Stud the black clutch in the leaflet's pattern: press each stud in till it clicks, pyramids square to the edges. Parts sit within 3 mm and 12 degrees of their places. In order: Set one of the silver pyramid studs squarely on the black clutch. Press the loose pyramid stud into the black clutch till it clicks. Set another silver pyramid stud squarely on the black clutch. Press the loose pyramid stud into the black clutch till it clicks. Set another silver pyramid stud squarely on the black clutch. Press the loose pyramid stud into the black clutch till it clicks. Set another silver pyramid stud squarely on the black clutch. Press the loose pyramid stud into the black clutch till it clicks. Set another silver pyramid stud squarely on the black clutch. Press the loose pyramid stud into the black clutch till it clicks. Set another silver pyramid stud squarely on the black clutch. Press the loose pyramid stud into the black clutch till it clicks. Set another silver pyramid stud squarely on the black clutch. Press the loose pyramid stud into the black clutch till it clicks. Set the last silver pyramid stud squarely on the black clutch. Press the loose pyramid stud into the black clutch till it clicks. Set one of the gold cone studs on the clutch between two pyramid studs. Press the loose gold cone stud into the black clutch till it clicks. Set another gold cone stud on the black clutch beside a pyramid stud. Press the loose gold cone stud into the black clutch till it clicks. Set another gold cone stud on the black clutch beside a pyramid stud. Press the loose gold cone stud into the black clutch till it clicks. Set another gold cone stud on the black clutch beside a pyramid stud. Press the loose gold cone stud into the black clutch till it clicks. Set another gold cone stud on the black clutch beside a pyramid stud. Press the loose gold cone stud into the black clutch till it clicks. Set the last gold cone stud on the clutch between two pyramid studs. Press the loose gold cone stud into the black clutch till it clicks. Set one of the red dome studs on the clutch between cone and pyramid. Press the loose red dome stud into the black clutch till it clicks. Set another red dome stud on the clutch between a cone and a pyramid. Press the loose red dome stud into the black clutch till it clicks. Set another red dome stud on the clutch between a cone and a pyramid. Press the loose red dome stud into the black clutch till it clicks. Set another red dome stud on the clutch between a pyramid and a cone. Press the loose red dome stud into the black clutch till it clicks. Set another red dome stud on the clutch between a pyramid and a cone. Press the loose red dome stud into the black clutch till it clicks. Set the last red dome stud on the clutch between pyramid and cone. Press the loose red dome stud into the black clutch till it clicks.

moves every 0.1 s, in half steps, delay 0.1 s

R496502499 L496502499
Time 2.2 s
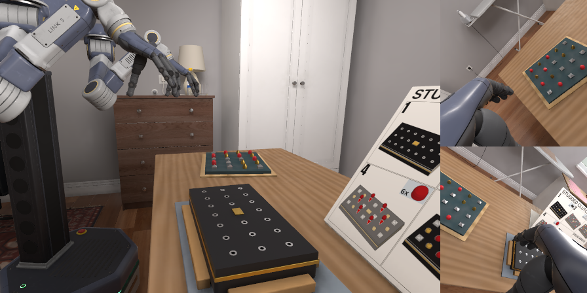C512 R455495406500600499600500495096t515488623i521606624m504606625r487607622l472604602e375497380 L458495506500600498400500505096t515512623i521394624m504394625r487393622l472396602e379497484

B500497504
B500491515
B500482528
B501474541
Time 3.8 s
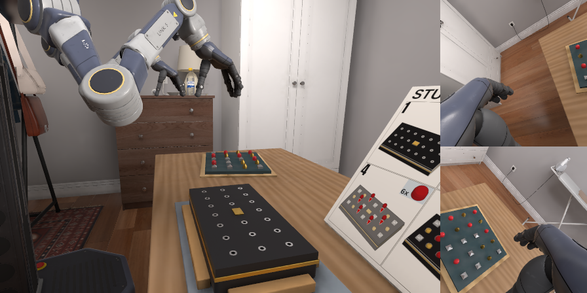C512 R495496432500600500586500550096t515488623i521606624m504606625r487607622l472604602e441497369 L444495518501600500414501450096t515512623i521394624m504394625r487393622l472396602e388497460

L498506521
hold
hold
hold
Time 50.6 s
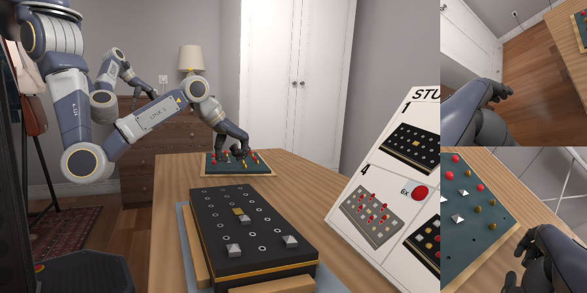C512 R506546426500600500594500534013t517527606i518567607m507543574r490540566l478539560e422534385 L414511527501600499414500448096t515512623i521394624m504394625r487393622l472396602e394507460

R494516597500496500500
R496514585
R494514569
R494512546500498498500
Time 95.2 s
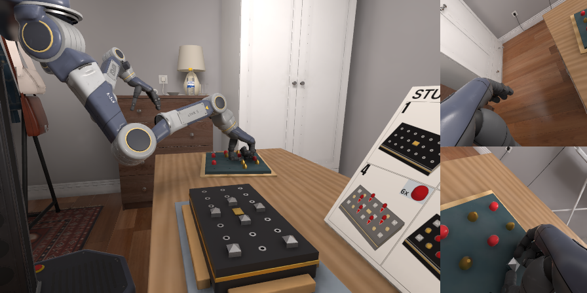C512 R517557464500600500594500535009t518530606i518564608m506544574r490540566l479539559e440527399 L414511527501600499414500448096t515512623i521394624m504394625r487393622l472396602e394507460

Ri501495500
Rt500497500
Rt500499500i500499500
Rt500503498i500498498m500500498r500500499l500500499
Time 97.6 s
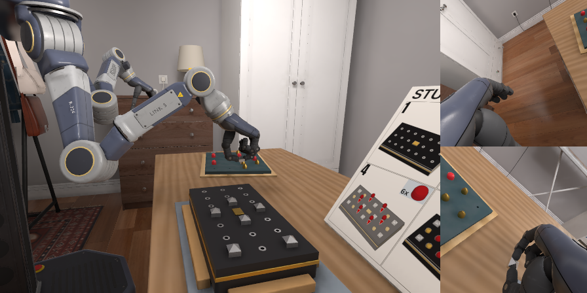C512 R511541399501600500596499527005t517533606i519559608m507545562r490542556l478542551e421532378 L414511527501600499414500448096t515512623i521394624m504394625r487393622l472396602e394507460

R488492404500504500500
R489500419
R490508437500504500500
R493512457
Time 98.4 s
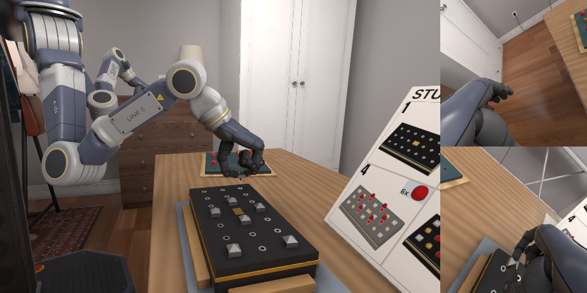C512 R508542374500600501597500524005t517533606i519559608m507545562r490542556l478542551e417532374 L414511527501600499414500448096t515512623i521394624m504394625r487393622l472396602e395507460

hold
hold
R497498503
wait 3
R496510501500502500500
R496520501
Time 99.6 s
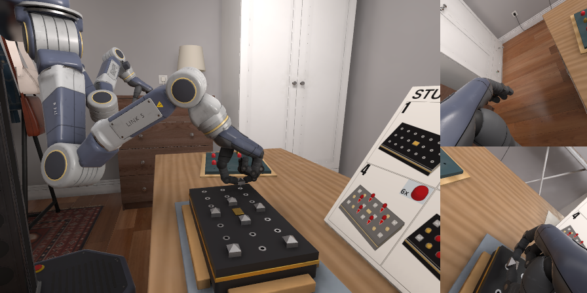C512 R508546374500600500597500523005t517533606i519559608m507545562r490542556l478542551e416533376 L414511527501600499414500448096t515512623i521394624m504394625r487393622l472396602e394507460

R496510501
R496508501
R496504501
hold
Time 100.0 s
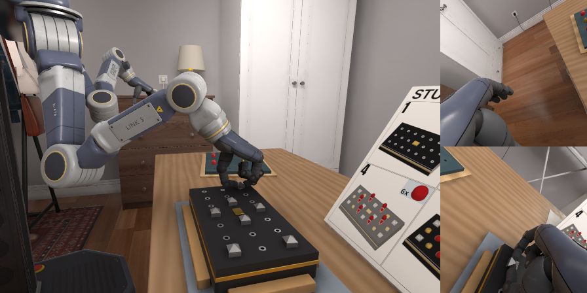C512 R508548374500600500597500523005t517533606i519559608m507545562r490542556l478542551e415534376 L414511527501600499414500448096t515512623i521394624m504394625r487393622l472396602e394507460

hold
Rt501504498i500496498
Rt500499500i500499500
Rt500498500i500501500
Rt500497501i500503500
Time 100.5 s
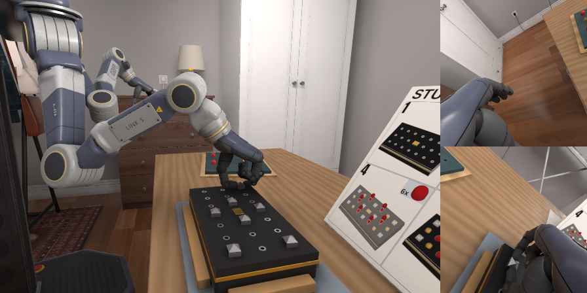C512 R508548374500600500597500523006t517531607i519560608m507545562r490542556l478542551e415534376 L414511527501600499414500448096t515512623i521394624m504394625r487393622l472396602e394507460

Rt500496501i500504500
Rt500497500
Rt500499499i499503500m500499504r500499502l500499501
Rm500498507r500498506l501498505
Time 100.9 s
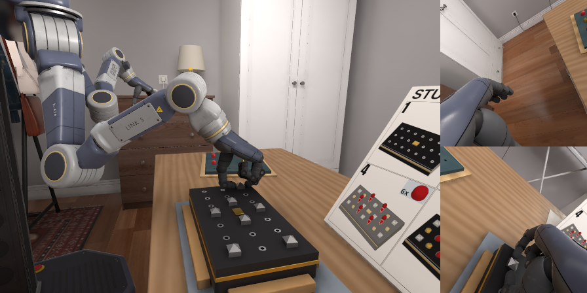C512 R508548374500600500597500523012t517528607i519564608m507545563r490542556l478542551e415534376 L414511527501600499414500448096t515512623i521394624m504394625r487393622l472396602e394507460

R498494502m500499509r500499506l500498504
R498480502l501498504
R498476500m500500505r500500502l500499504
R498486500r500500502l501499504
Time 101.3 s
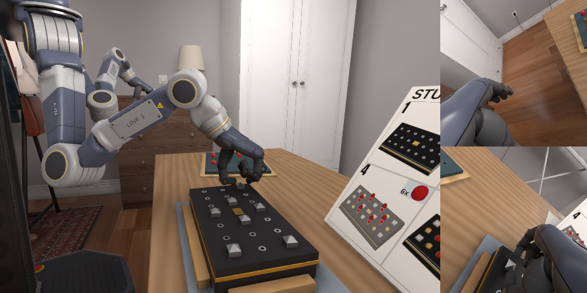C512 R509545374500600500597500523011t517528606i518565608m507543572r490541562l478539556e416533375 L414511527501600499414500448096t515512623i521394624m504394625r487393622l472396602e394507460

Rr500500502l500500503
Rr500500502
Rr500500502
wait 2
Rl501500500
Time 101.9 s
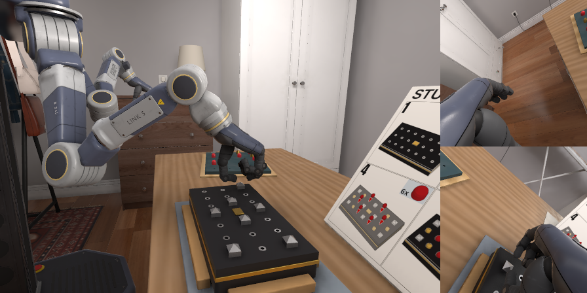C512 R509544374500600500597500523011t517528606i518565608m507543574r490540566l478539559e417533375 L414511527501600499414500448096t515512623i521394624m504394625r487393622l472396602e394507460

R496500499
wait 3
Rt500505500i500495500
hold
Ri500495500
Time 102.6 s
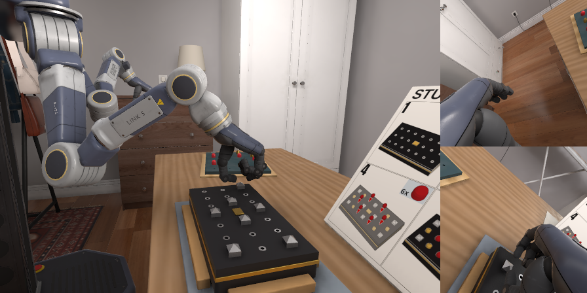C512 R509544374500600500597500523008t517530606i518563608m507543574r490540566l479539559e417533375 L414511527501600499414500448096t515512623i521394624m504394625r487393622l472396602e394507460

Rt500502500i500495500
Ri501495500
Rt500502500i501495500
Rt500503500i501495500
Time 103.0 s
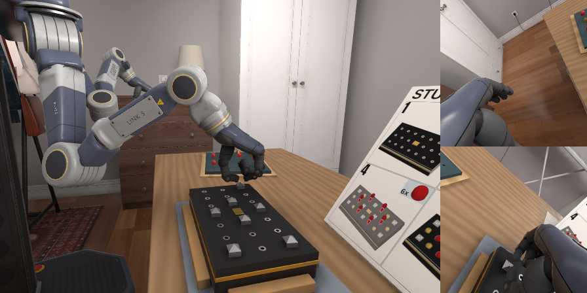C512 R509544374500600500597500523001t517534607i519557608m507543574r490540566l479539559e417533375 L414511527501600499414500448096t515512623i521394624m504394625r487393622l472396602e394507460

Rt500503500i500495500
Rt500503500
Rt500503500
R496504501t500503500
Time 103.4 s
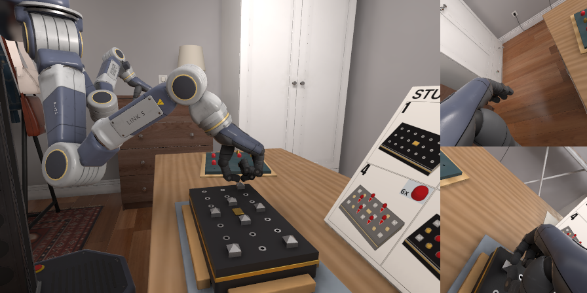C512 R509544374500600500597500523000t517537607i519552608m507543574r490540566l479539559e417533375 L414511527501600499414500448096t515512623i521394624m504394625r487393622l472396602e394507460

R496510501t500504500
R496520501t500505499
R497532503t501504497i501495497e498500498
R497544503t501503498m500500499r500500499l500500499
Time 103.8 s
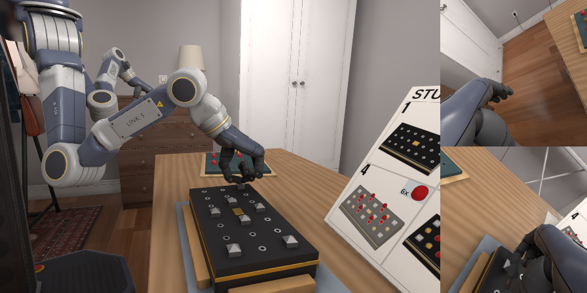C512 R509545374501600500597499523000t517539606i519553608m507543574r490540566l479539559e415533376 L414511527501600499414501448096t515512623i521394624m504394625r487393622l472396602e394507460

R496552501m500500498r500500498l500500498
R494552501
R494550501
hold
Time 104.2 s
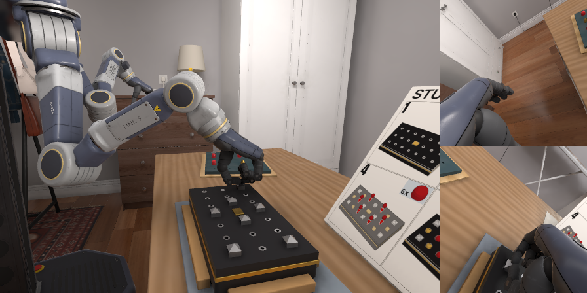C512 R509547374503600500597497523000t518537602i520552604m507543572r490540564l479539558e415533376 L413511527501600499414501448096t515512623i521394624m504394625r487393622l472396602e394507459

R495548503499500506500
hold
hold
R496522501t500503501i500497501
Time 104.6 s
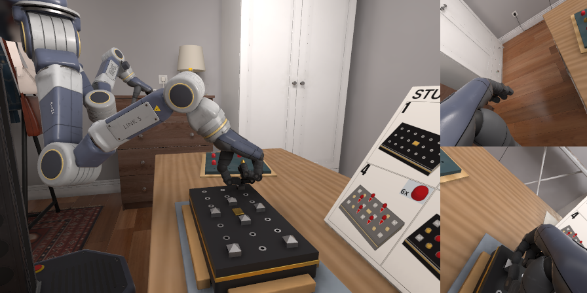C512 R509547374503600500597497523000t518537602i520552604m507543572r490540564l479539557e415534376 L413511527501600499414501448096t515512623i521394624m504394625r487393622l472396602e394507459

R496496501t500500501i500499500
R497482505t500498500i500501500
R493472516t500497499i500503499
R486474548500498498500t499490501i498513501m500500501r500500501l500500501
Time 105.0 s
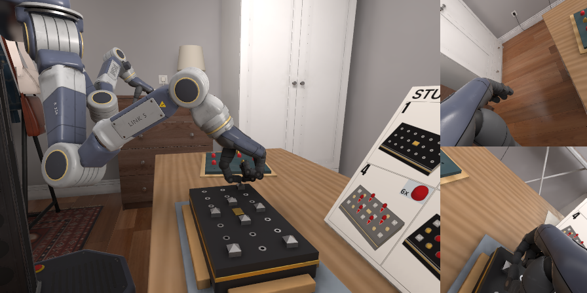C512 R509544375500600500597500523000t518536603i520552604m507543572r490540564l479539557e417533375 L415511526501600499414500449096t515512623i521394624m504394625r487393622l472396602e395507460

R482488579t500492503i498513503m500500502r500500502
R482500596500498500500t500494503i498511503l500500502
R481504602500496500500
R480506605500496500500t500499501e508502517
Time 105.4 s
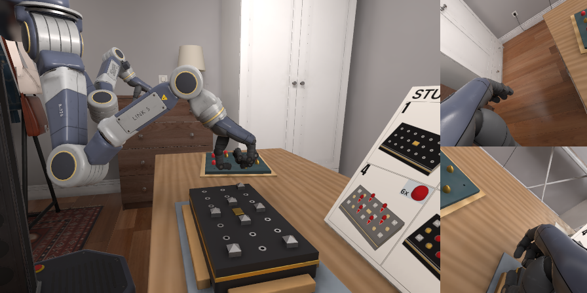C512 R506542395500600500597500525012t518528606i518566607m507543574r490540566l478539559e416535381 L414511527501600499414500448096t515512623i521394624m504394625r487393622l472396602e395507460

R480506607500496500500t500499501i500501501
R480508605
R480510607500498500500
R482510606500496500500
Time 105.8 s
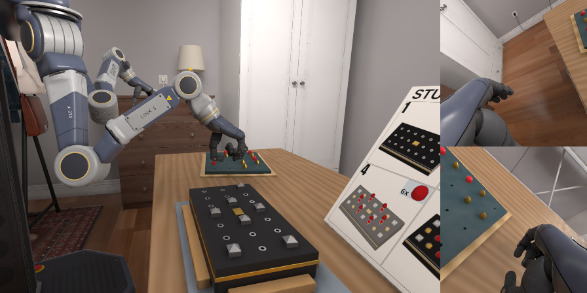C512 R502544418500600500596500527013t518527606i517567608m507543574r490540566l478539559e416536386 L414511527501600499414500448096t515512623i521394624m504394625r487393622l472396602e394507460

R481508604
R480508605500496500500
R480510605e542488514
R480510605500498500500e546484515
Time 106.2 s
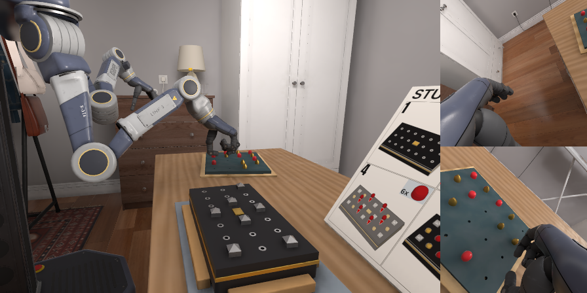C512 R499546439500600500596500529013t518527606i517567608m507543574r490540566l478539559e420536390 L414511527501600499414500448096t515512623i521394624m504394625r487393622l472396602e394507460

R481508604502496500500
R481508604
R480508605500498500500
R480510605500496500500
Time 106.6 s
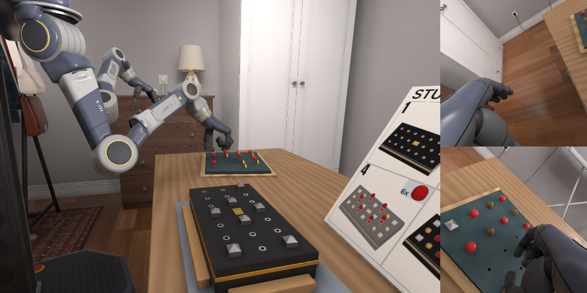C512 R495548465500600500595500531013t518527606i517567608m507543574r490540566l478539559e431532398 L414511527501600499414500448096t515512623i521394624m504394625r487393622l472396602e394507459

R480512598
R483512583e535476538
R486512568502496500500e529480531
R490512547
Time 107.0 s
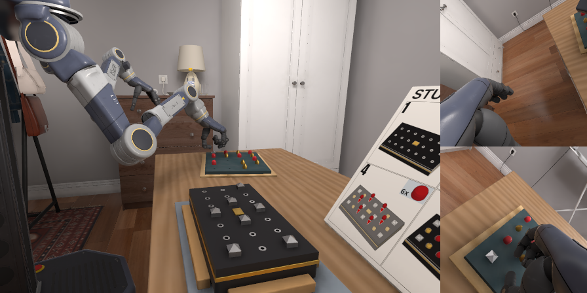C512 R492550482500600500594500533013t518527606i517567608m507543574r490540566l478539559e437528405 L414511527501600499414500448096t515512623i521394624m504394625r487393622l472396602e394507459

R492510528500498498500
R495504513
hold
R498500500
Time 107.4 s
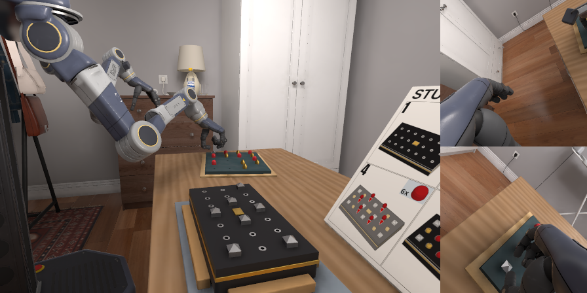C512 R491551488500600500594500534013t518527606i517567608m507543574r490540566l478539559e439527410 L414511527501600499414500448096t515512623i521394624m504394625r487393622l472396602e394507459

hold
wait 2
R496514501
R496528501
R496528499
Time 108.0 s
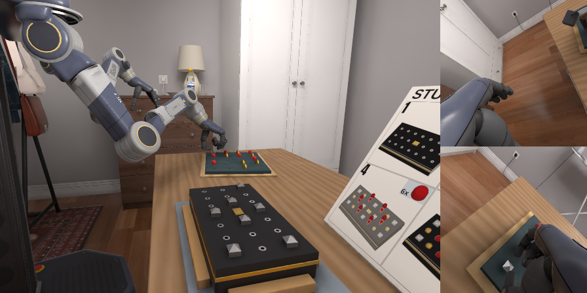C512 R491554488500600500594500534013t518527606i517567608m507543574r490540566l478539559e438528409 L414511527501600499414500448096t515512623i521394624m504394625r487393622l472396602e394507459

R496522499
hold
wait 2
Rt500505500i500495500
hold
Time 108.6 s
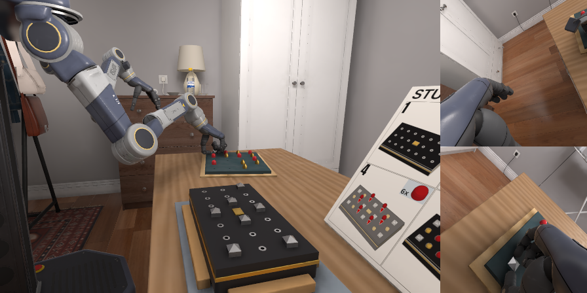C512 R491557488500600500594500534013t518527606i518567608m507543574r490540566l478539559e437528409 L414511527501600499414500448096t515512623i521394624m504394625r487393622l472396602e394507459

hold
Ri501495500
Rt500502500
Rt500498499i500499499
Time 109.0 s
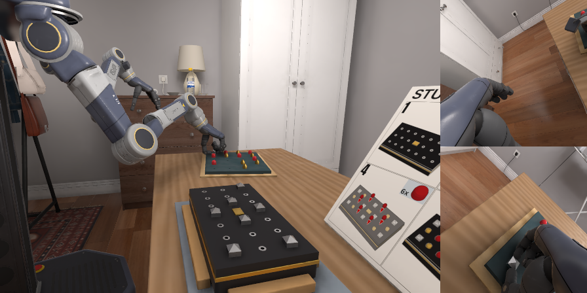C512 R491557488500600500594500534006t518532607i518561608m507543574r490540566l478539559e437528409 L414511527501600499414500448096t515512623i521394624m504394625r487393622l472396602e394507459

Rt500501498i500498498m499500499r500500499l501500499
Rt501505497i501495497m500500497r500500497l501500497
R498496500
R498486500t501507498i501494498m500500497r500500497
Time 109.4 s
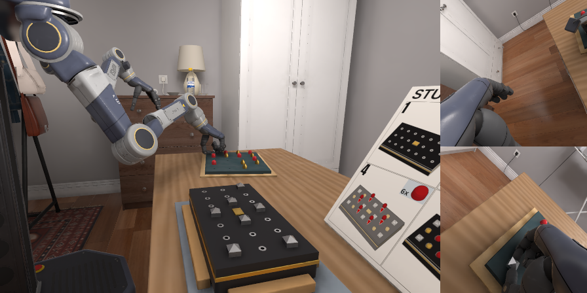C512 R491557488500600500594500534005t518532605i518560607m506543572r490540564l479539558e437528409 L414511527501600499414500448096t515512623i521394624m504394625r487393622l472396602e394507459

R497470497500500500500i501493498m500500497r500500497l501501497
R495456487t501507497m500500497
R496458462t501508497i501492497m500500497r500500497
R495474429500502500500m500500497r500501497l500500498
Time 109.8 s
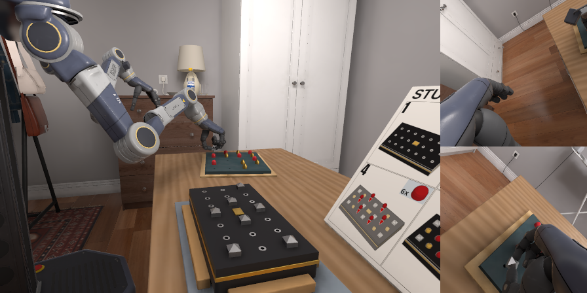C512 R491549485500600500594500534004t518532606i518560608m507543568r490540561l479540555e438528407 L414511527501600499414500448096t515512623i521394624m504394625r487393622l472396602e394507459

R496488407e469520443
R496492396498504500500t501508496m500500497r500501497l500500498
R496492395
R494492395498502500500
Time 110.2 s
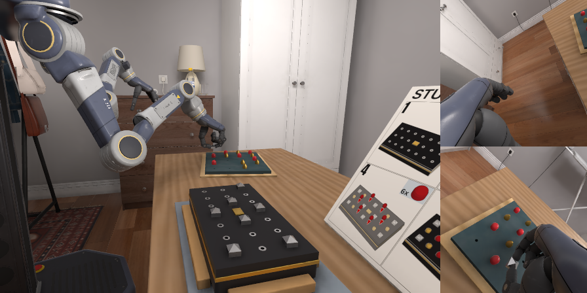C512 R491546464500600500595500532004t518532607i518559608m507543565r490541558l479540552e427534396 L414511526501600499414500448096t515512623i521394624m504394625r487393622l472396602e394507459

R494492395500502500500m500501498r500501499l500501499
R494492395500502500500
R496490395498502500500
R496490395498504500500m500501500r499501499l500501499e469506480
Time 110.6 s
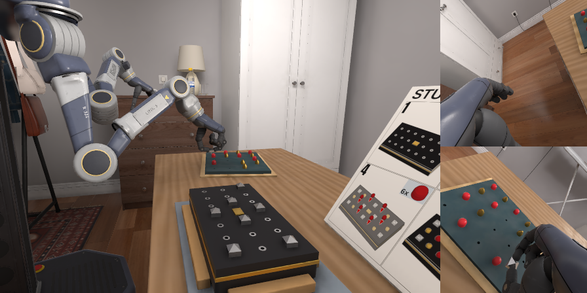C512 R490544444500600501595499531004t518532607i518559608m507544563r490542556l478541551e416537392 L414511527501600499414500448096t515512623i521394624m504394625r487393622l472396602e394507460

R496492395
R494492395498502500500
R494492395498502500500
R496492395498502500500
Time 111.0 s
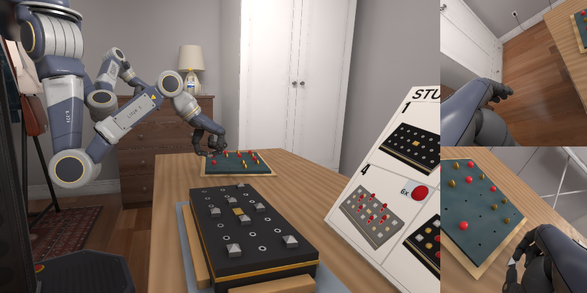C512 R490542420500600501596500528005t518532607i518559608m507545563r490543556l478542550e407539390 L414511527501600499414500448096t515512623i521394624m504394625r487393622l472396602e394507460

R495492393498502500500
R495490393500502500500
R496492395500504500500
R496494396e517486457
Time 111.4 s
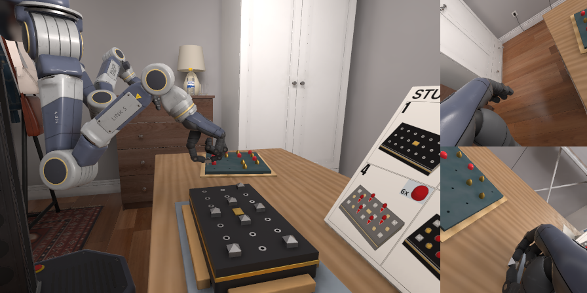C512 R490540393500600501596500527005t518532607i518559608m507545563r490543556l478542550e406539387 L414511527501600499414500448096t515512623i521394624m504394625r487393622l472396602e394507460

R494500407498502500500
R495506421
R496510442500502500500
R496510462500504500500
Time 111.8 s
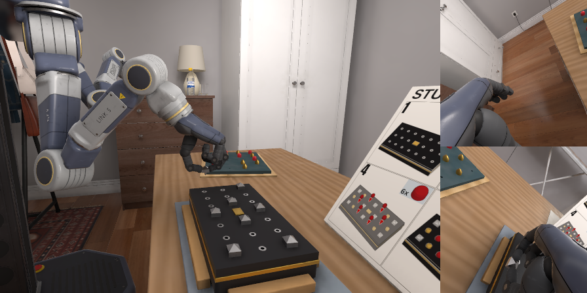C512 R489540375500600500597500525005t518532607i518559608m507545563r490543556l478542550e406538382 L414511527501600499414500448096t515512623i521394624m504394625r487393622l472396602e394507460

R496508480
R496504493
hold
hold
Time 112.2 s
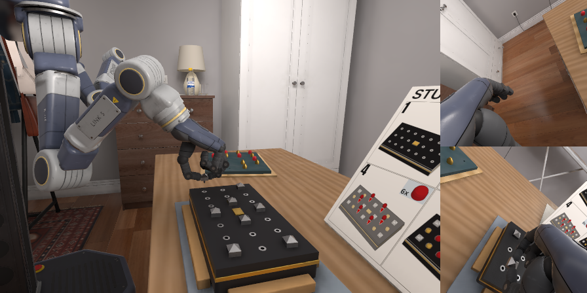C512 R489542369500600500597500524005t518532607i518559608m507545563r490543556l478542550e406537381 L414511527501600499414500448096t515512623i521394624m504394625r487393622l472396602e394507460

R497510503500498500500
R497520503500494500500
R496520501
R496516501
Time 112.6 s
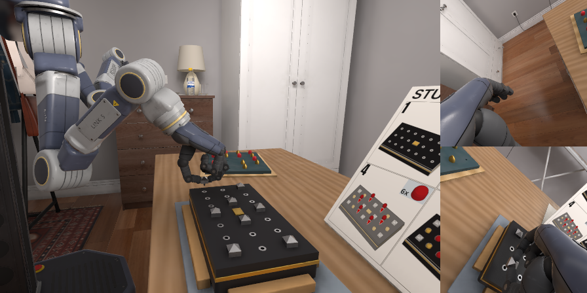C512 R489544369500600500597500526005t518532607i518559608m507545563r490543556l478542550e405538382 L414511527501600499414500448096t515512623i521394624m504394625r487393622l472396602e394507460

R496512501
R496510501
R496510501
R496510501
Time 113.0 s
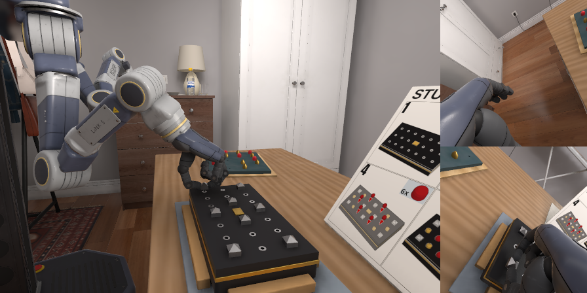C512 R489547369500600500597500526005t518532607i518559608m507545563r490543556l478542550e404538384 L414511527501600499414500448096t515512623i521394624m504394625r487393622l472396602e394507460

hold
hold
hold
Rt501504498i501496498
Rt501500500i500499500
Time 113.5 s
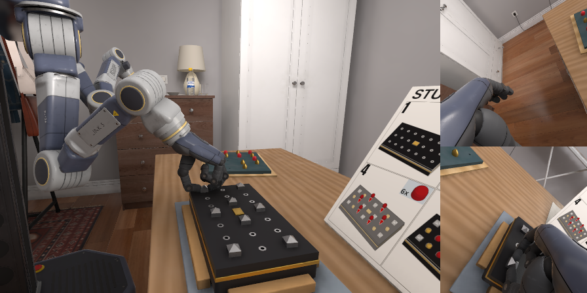C512 R489548369500600500597500526005t518533607i518559608m507545563r490543556l478542550e403539385 L414511527501600499414500448096t515512623i521394624m504394625r487393622l472396602e394507460

Rt500498500i500501500
Rt500497501i500503500
Rt500496500i500504500
hold
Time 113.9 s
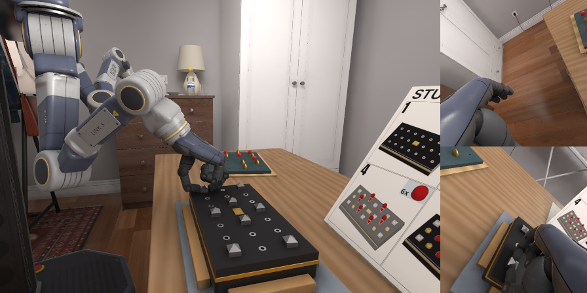C512 R489548369500600500597500526007t518531607i518561608m507545563r490543556l478542550e403539385 L414511527501600499414500448096t515512623i521394624m504394625r487393622l472396602e394507460

Ri499503499m500499504r500498502l500499501
Ri499502499m500498507r500498506l501498505
R498494500t500501500m500498508r500499505l500498504
R500480500m500500506r500500503l501499506
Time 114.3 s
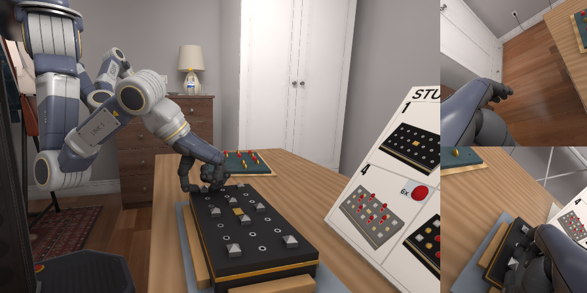C512 R489548369500600500597500526011t518528607i517565607m507543568r490541559l478540553e404539384 L414511527501600499414500448096t515512623i521394624m504394625r487393622l472396602e394507460

R500476500m500501504r500500505
Rm500501503l501500504
Rr500500504l500500502
R496500501
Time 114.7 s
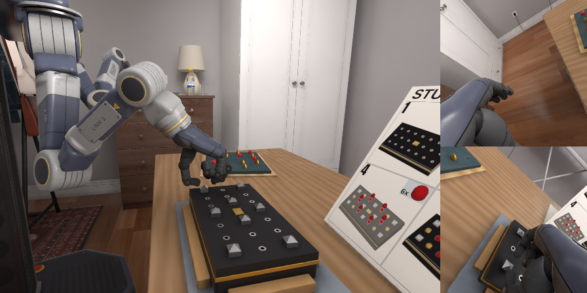C512 R489544369500600500597500526011t518529607i517566607m507544573r490540565l479539559e405538383 L414511527501600499414500448096t515512623i521394624m504394625r487393622l472396602e394507460

Rr500500501l500500501
Rt500505499i501495500
hold
hold
Ri500495500
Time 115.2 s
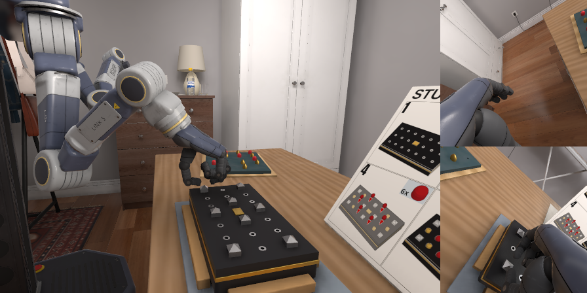C512 R489544369500600500597500526005t518533606i518562608m507544574r490541566l478539560e405538383 L414511527501600499414500448096t515512623i521394624m504394625r487393622l472396602e394507460

Ri500495500
Rt499501500
Rt500502500i501495500
Rt500503500i501495500
